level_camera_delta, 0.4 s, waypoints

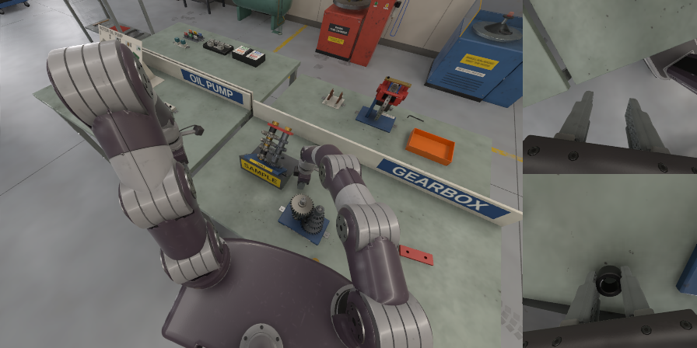R 190 841 498, 0 100 0, -18 0 -98, 30. L -264 580 405, 0 100 -1, 42 -1 -91, 44. Base. Camera 1683, 0 84 55, 100 0 0

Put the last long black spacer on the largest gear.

R491411474500507500470 L500500500500500500500 B500500500
